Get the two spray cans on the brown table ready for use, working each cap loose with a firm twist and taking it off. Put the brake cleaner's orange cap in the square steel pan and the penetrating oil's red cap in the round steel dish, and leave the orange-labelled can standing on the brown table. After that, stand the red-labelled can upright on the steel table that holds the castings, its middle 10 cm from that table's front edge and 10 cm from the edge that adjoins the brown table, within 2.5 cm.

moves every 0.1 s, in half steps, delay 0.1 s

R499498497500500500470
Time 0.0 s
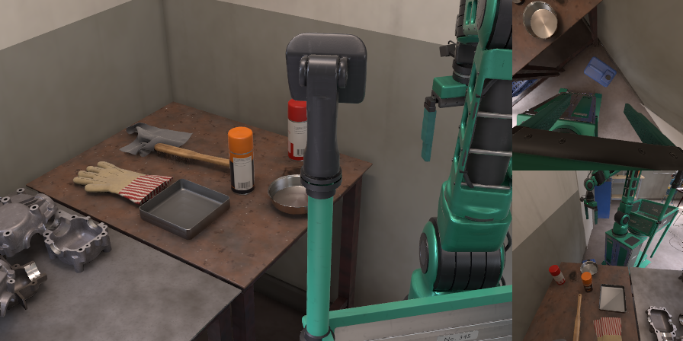C533 R600685540500600500599500516128e582573443

R486500507500498500500
R461502521500494500500
R436504537500488500500
R419506547500486500500
R408508554500484500500
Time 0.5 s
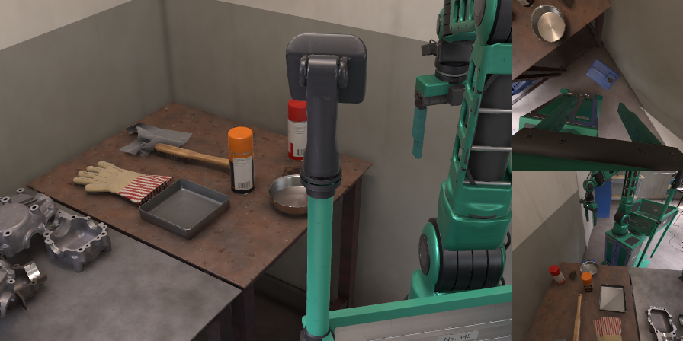C533 R590685545500600500598500521098e583573447

R404508556502484501500
R407508555502484501500
R404508556501484503500
R402508558501484503500
R404506556501484503500
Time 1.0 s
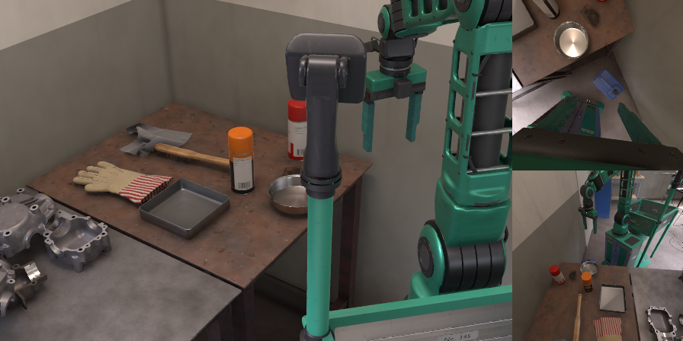C533 R565688561500600499594500535098e581572464

R407508555502484501500
R407508555502484501500
R402508558502484501500
R406508557501484503500
R407508555501484503500
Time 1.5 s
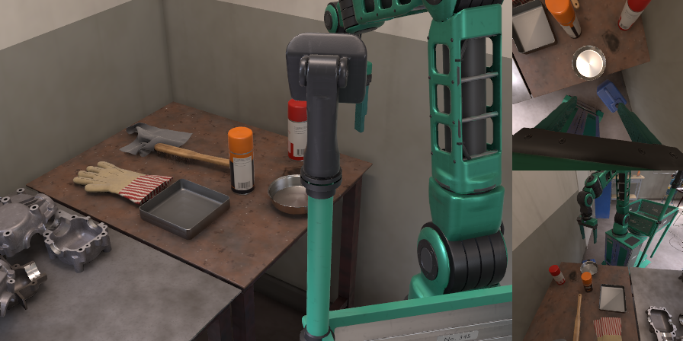C533 R537691577500600500587500550098e573576488

R407508555502484501500
R402508556502484501500
R407506555502484501500
R406508557502484501500
R405508555502484501500
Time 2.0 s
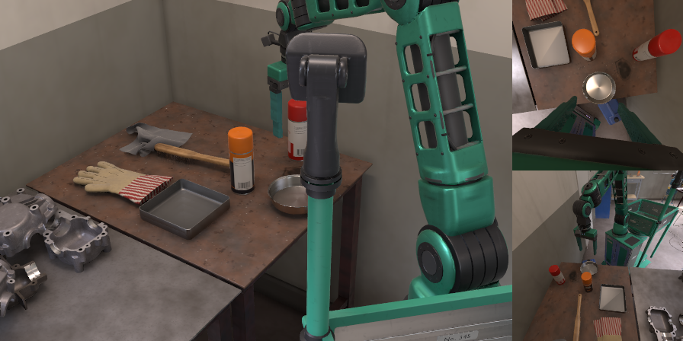C533 R515693591500600500579500561098e563582503

R404510556502484501500
R404508556502484501500
R412508553502486501500
R419506547502486501500
R437504535501488503500
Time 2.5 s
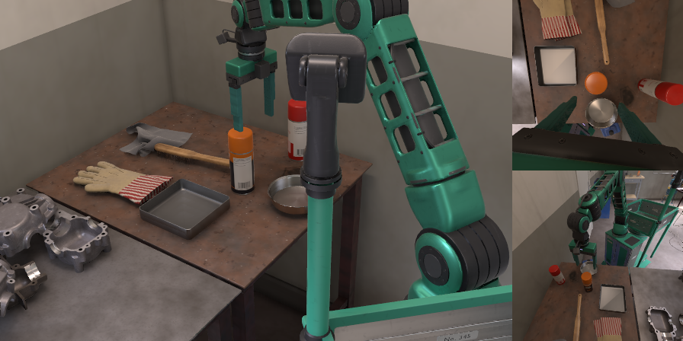C533 R490696606501600500570500571098e546595519

R456502523501492503500
R477500514502496501500
hold
hold
hold
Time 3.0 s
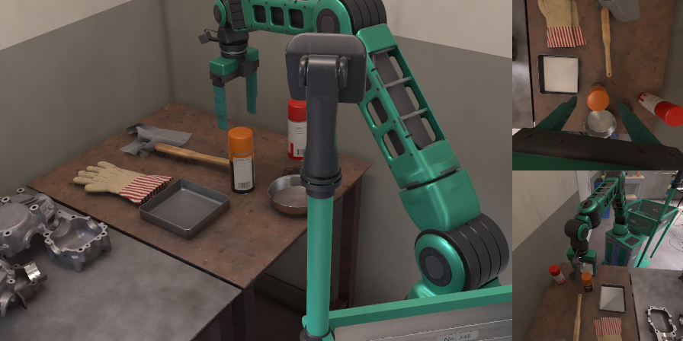C533 R482697611500600500566500575098e538603525

hold
hold
hold
R501494496
hold
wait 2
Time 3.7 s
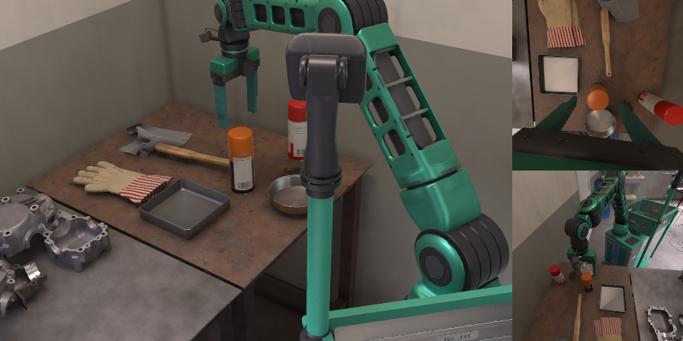C533 R482696611500600500566500575098e539602524

R503520493
R504544491
R503562493
R500562496
R501554496
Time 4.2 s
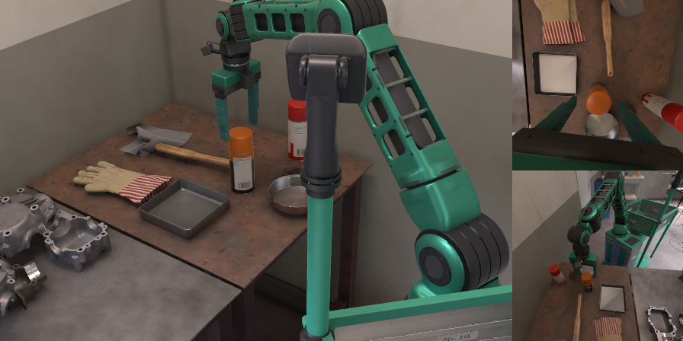C533 R483706610500600500566500575098e539603525

R501540496
R501522498
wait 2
R501496496500500500460
R501496496500500500460
R501498498500500500460
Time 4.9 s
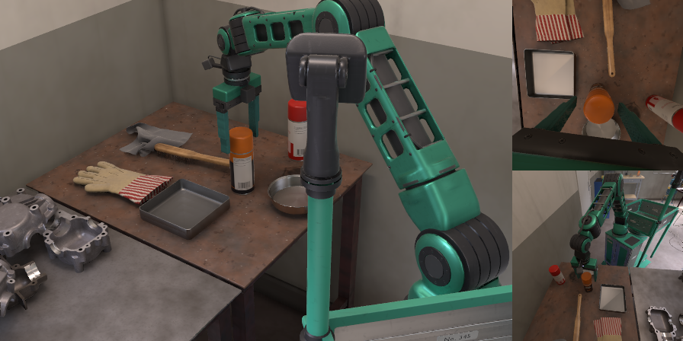C533 R483713610500600500566500575098e538605528

hold
R499498497500500500460
R500498496500500500490
R499498497500500500490
R501498498500500500490
hold
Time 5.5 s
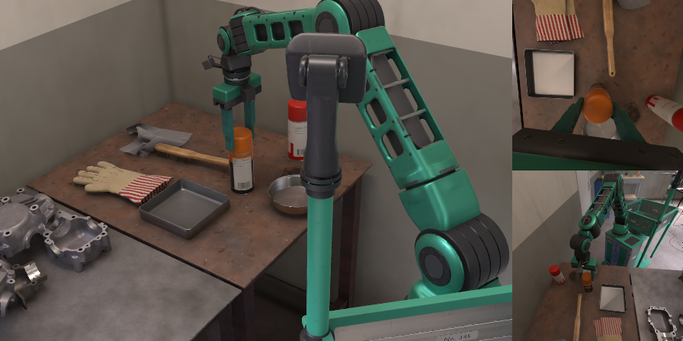C533 R482713610500600500566500575065e538605528

hold
hold
hold
hold
hold
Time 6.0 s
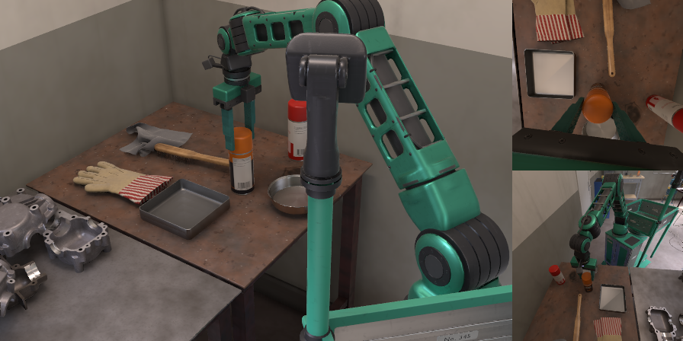C533 R483713610500600500566500575065e538606528

hold
R500470496
R499444493
R494422476
R491426453503500499500
R483442424505500498500
R477470407506500496500
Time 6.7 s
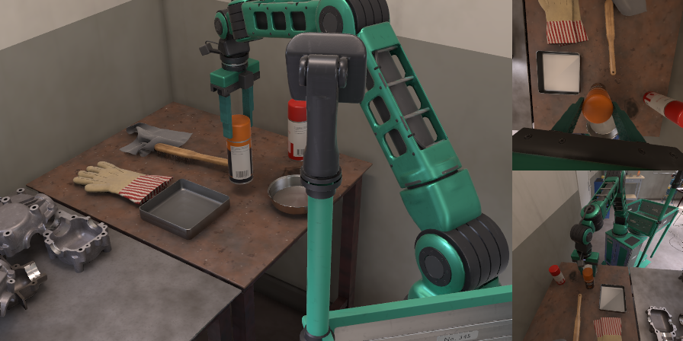C533 R481701605500600501566499575065e540600522

R474488399506500496500
R475492395507500494500
R476494398505500493500
R475496395505500493500
R475494395507500494500
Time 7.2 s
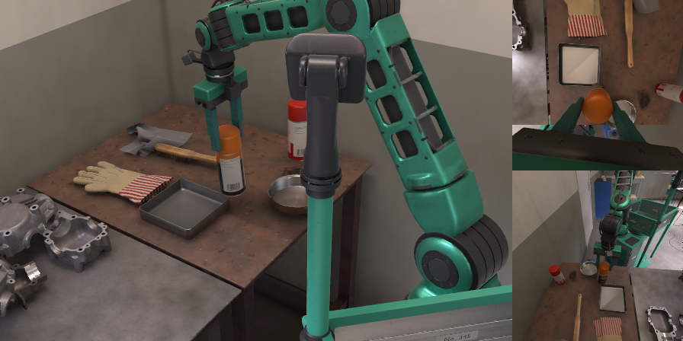C533 R475697580504600507566492575065e540590503

R475494395507500494500
R475494395506500496500
R474496397506500496500
R475496395507498494500
R476498398507500494500
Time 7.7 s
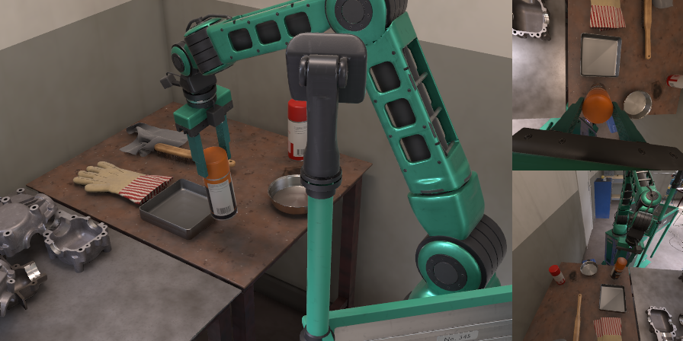C533 R469697553509599513566484574065e540584489

R475510400506500496500
R477526411504500495500
R482550437
R490562466
R498556488
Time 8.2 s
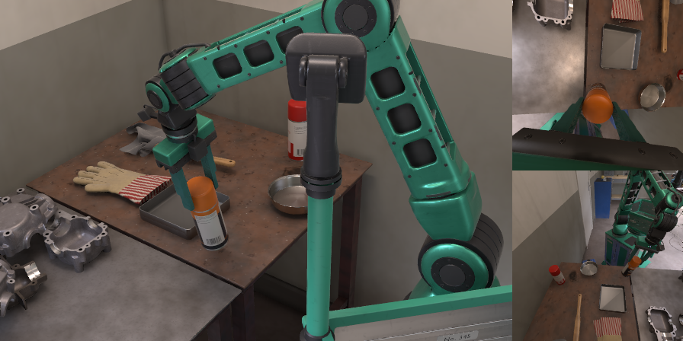C533 R463705530513598518565478573065e534585482

R497534492
R497520497
R498510495
R496502490
R491500484
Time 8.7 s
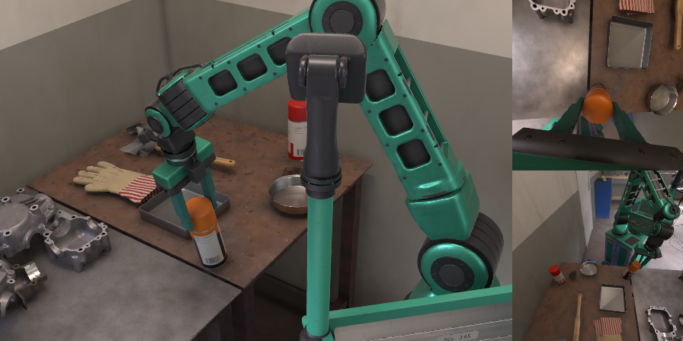C533 R462713529513598517565479573065e531586484

R490500483
R491498486
R492498488
R493498486
R499500493499500502500
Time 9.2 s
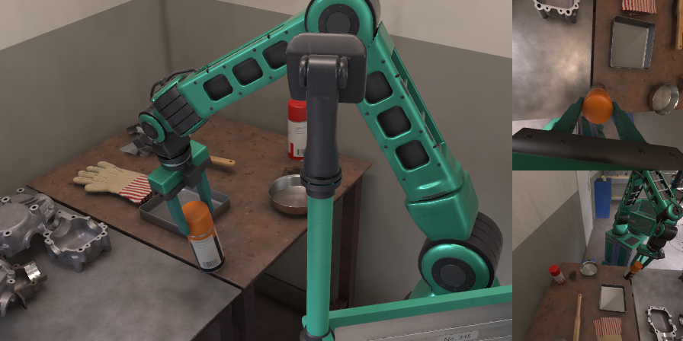C533 R460713525513598518565478573065e530587483

hold
hold
R498496495499486497500
R495494491496472494500
R495494491496466494500
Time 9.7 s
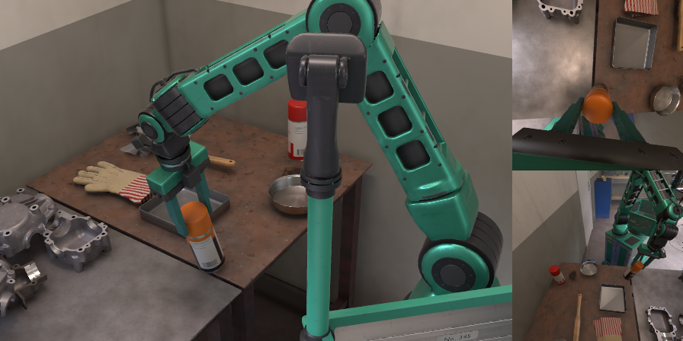C533 R459713525513598518562478575065e530587482

R500496496496466494500
R503496499496468494500
R505500504496472494500
R504500506497476497500
R504500506499480497500
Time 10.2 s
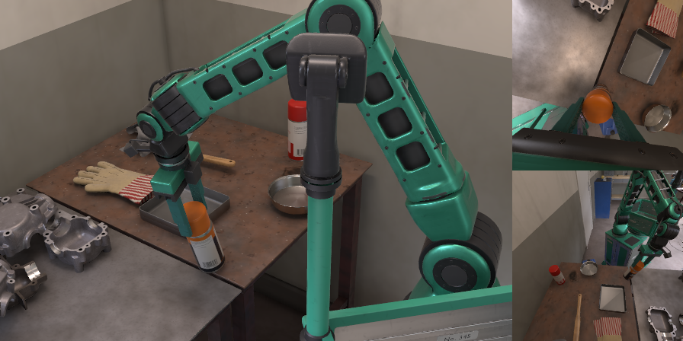C533 R459712525513598518536479591065e530587481

R507498505499484497500
R505498504499490497500
R504498501498494499500
hold
hold
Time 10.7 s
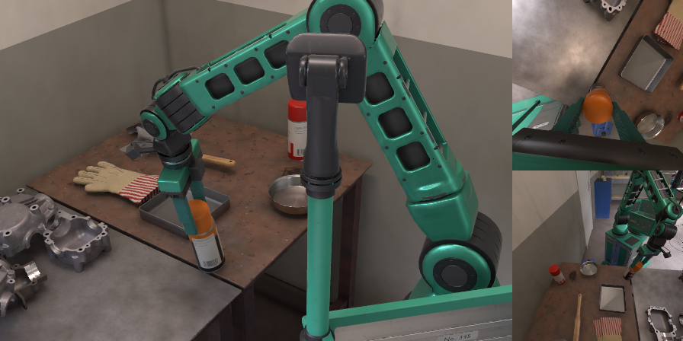C533 R461712526513598518523480595065e531586481

hold
R506498507494500504500
R513498516487500510500
R517498522482500512500
R517496522481500514500
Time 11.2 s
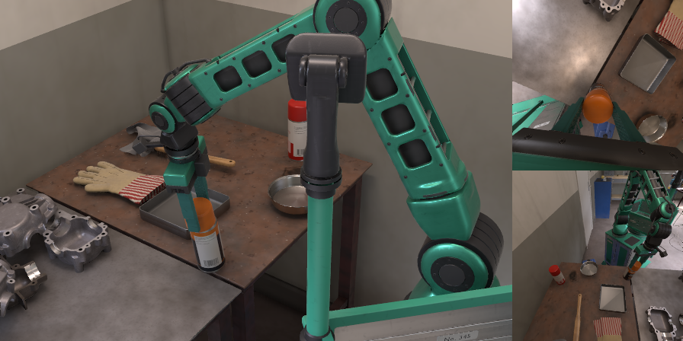C533 R462712529508599512524486596065e534585483

R517490522482500512500
R514480519485500511500
R507462509
R501448507497500503500
R490446526
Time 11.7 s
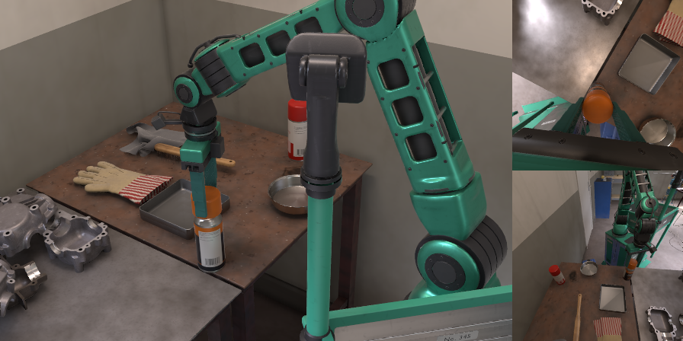C533 R465705534500600500525500597065e544582488

R477460558500502500500
R468484580501504498500
R463502593500506500500
R460512600500506500500
R460514600502506501500
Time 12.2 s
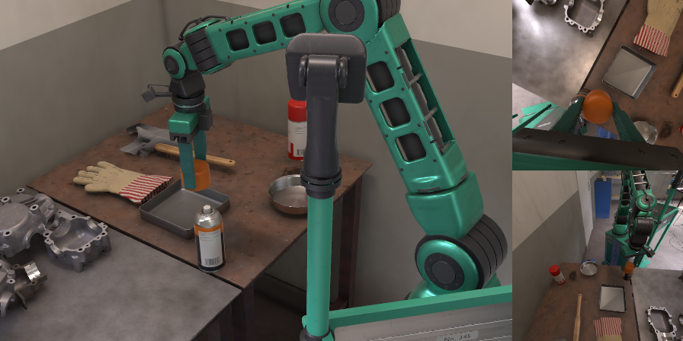C533 R458701552500600499528501596065e538587495

R462522595502506501500
R464532591502506501500
R467550582502506501500
R473568569502506501500
R481588548
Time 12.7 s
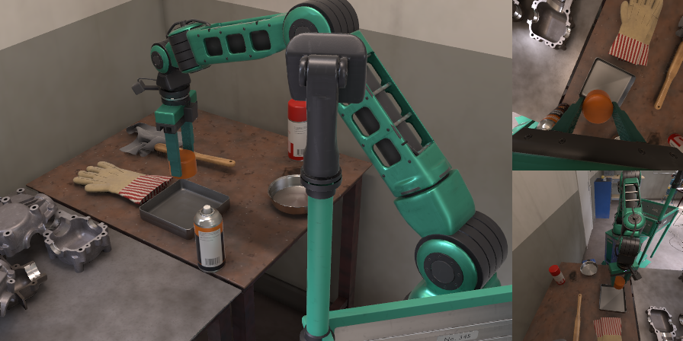C533 R448712578501600499533500594065e522605513

R488600530
R495600513
R499596502
R499582497
R500564496
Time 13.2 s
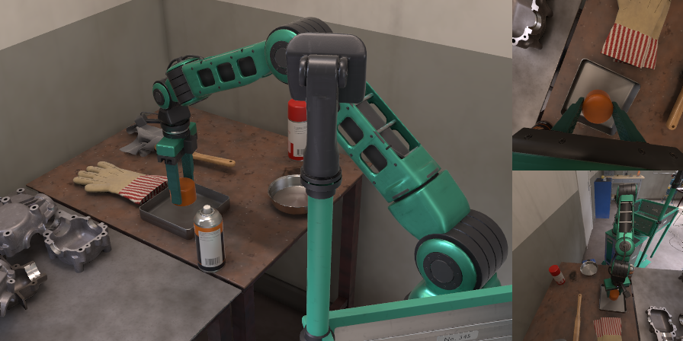C533 R446736582500600500534500594065e516615520

R501540498
R501522498502502501518
R501508498
hold
hold
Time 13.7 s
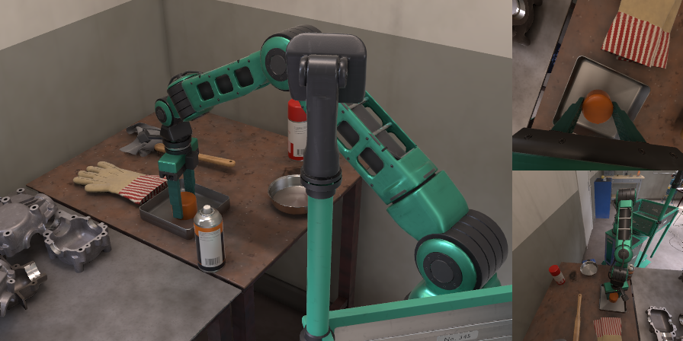C533 R446744582500600500534500594067e514619522

hold
hold
hold
hold
R501468496
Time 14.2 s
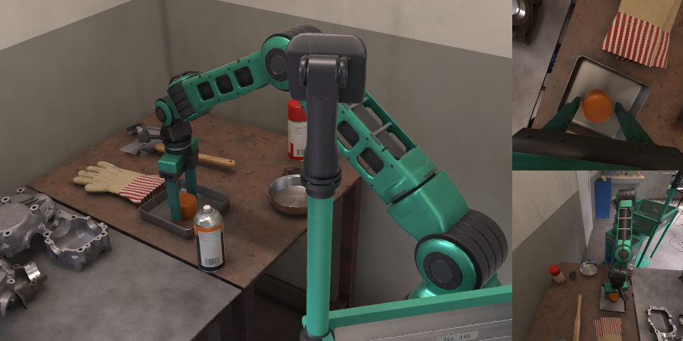C533 R446744582500600501535499594083e514619522

R501436496500500500515
R501404498
R501396496
R505388483500504500500
R511394466498510499500
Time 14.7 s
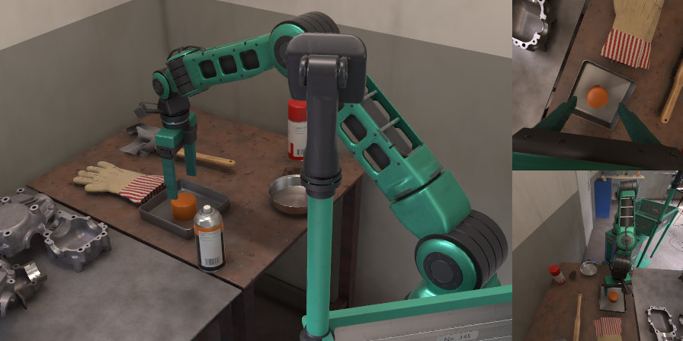C533 R446724582500600501535499594098e518612518

R521410442498516499500
R531428422500520500500
R536450405500520500500
R539468397498520499500
R541482392498522499500
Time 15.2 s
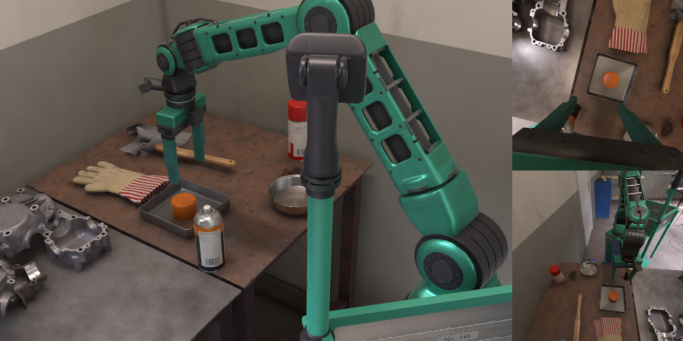C533 R453705564499600501549500587098e530596506

R542490390498522499500
R538498399501518498500
R534500410501516498500
R524500428498514499500
R517500453498510499500
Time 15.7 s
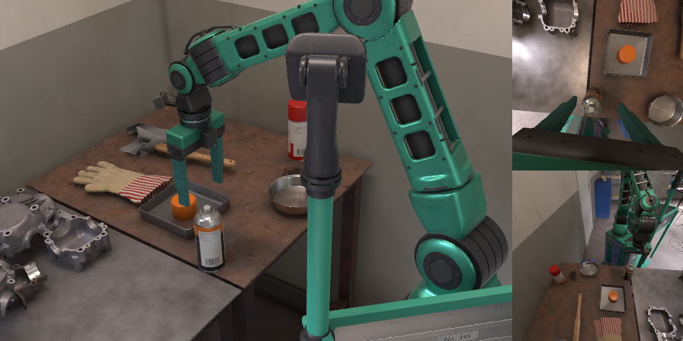C533 R464704537500600501564500576098e544583491

R510500476
hold
hold
hold
hold
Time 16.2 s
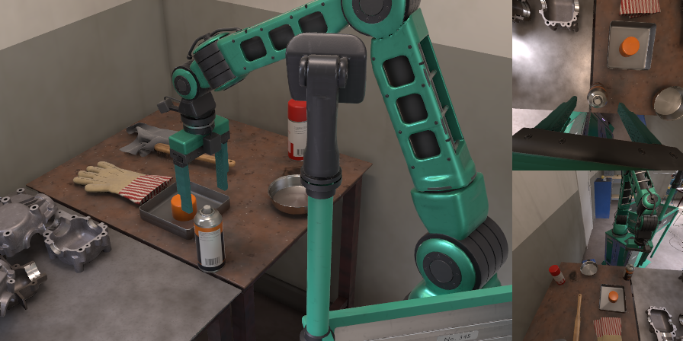C533 R465704534500600500566500575098e546582490

hold
R498498499
hold
hold
hold
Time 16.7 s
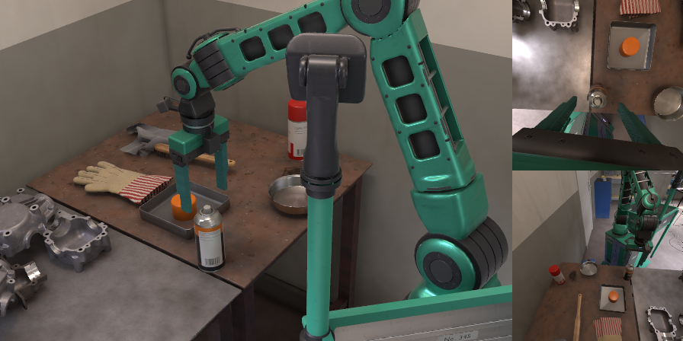C533 R465704534500600500566500575098e545583490

R500518496
R500536496
R500552496
R500558496
R500560496
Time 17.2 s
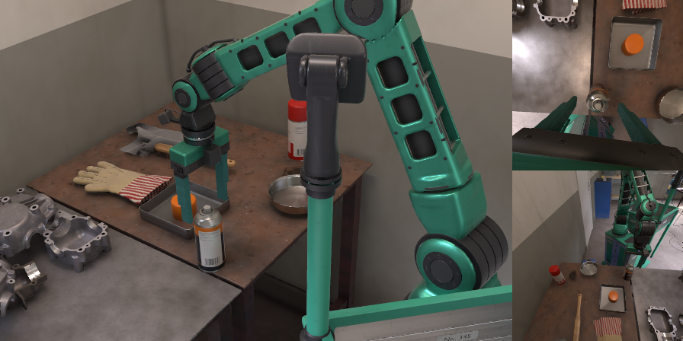C533 R465712534500600500566500575098e543584493

R501556498
R501548498
R501534498
R501518498
hold
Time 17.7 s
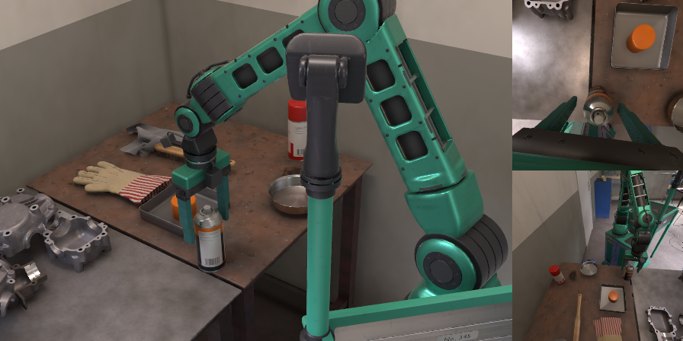C533 R465725534500600500566500575098e537588498

hold
R499498497500500500460
R499498497500500500460
R499498497500500500460
R501498496500500500460
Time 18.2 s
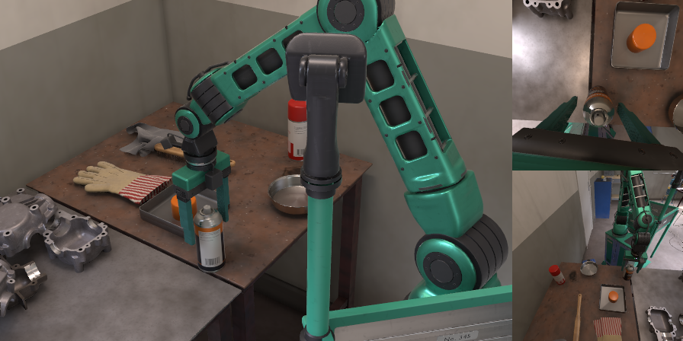C533 R465725534500600500566500575080e537588498

R501500496500500500460
R501498498500500500490
R501498498500500500490
R501498498500500500490
hold
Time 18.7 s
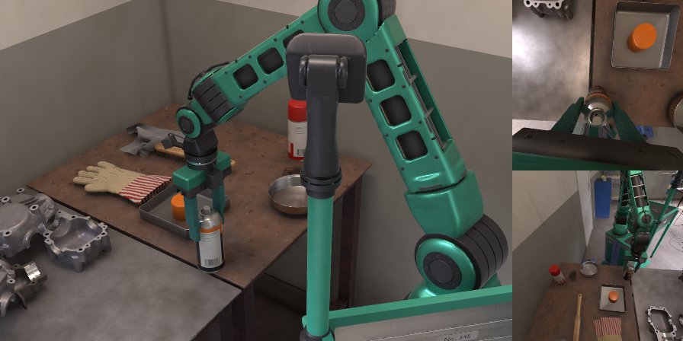C533 R465725534500600500566500575065e537588498

hold
hold
hold
hold
R501474498
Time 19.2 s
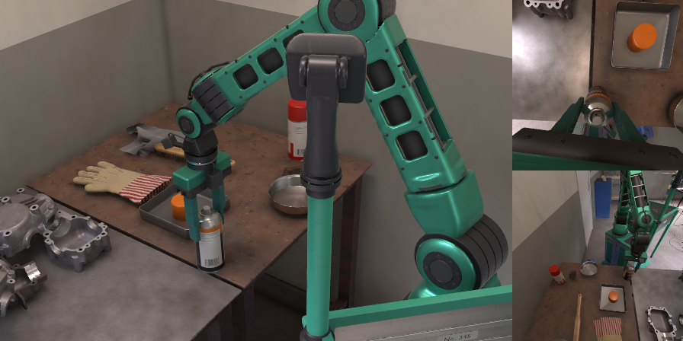C533 R465725534500600500566500575065e537588498

R502446501
R504424517
R508424540
R516446569
R522470591
